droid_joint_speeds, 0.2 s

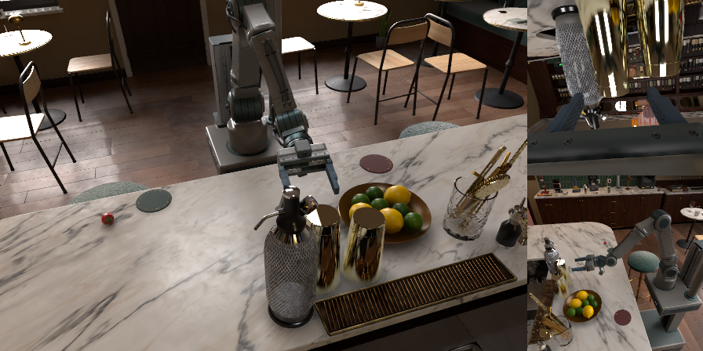R joints 6 16 10 119 19 -38 -14, 692 -10 162, 98 -13 -16, 14 99 5, 86. Torso joints 569. Camera 1311 -279 706, -77 21 -60, 28 96 -4

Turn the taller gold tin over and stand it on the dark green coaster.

[0.00, 0.05, -0.01, -0.03, -0.06, -0.06, -0.04, 0.22, 0.000]
